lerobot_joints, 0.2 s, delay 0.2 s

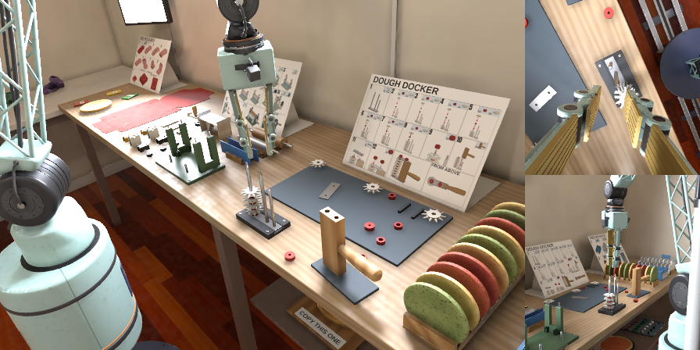R joints 31 11 121 0 47 -87, 500 -285 240, 0 0 -100, -83 56 0, 36. Torso joints 88. Camera -23 -1017 672, 50 71 -50, 76 -63 -13
{"j1.pos": 31.3, "j2.pos": 11.5, "j3.pos": 121.3, "j4.pos": 0.3, "j5.pos": 47.2, "j6.pos": -87.2, "grip.pos": 20, "t1.pos": 88.1}

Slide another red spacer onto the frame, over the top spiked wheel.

{"j1.pos": 37.3, "j2.pos": 18.2, "j3.pos": 116.1, "j4.pos": -0.3, "j5.pos": 45.6, "j6.pos": -79.3, "grip.pos": 20, "t1.pos": 88.0}
